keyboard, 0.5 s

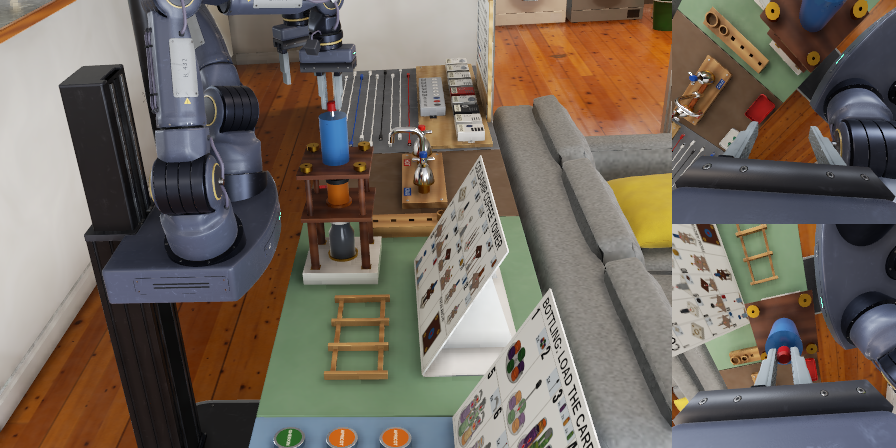R -47 532 1578, 1 100 1, -98 0 21, 19. L -116 522 1763, 0 100 0, -84 0 -55, 73. Base. Camera 933, -3 46 89, 100 7 0

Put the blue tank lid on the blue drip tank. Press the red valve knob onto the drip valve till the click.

R> f9 s1 x18
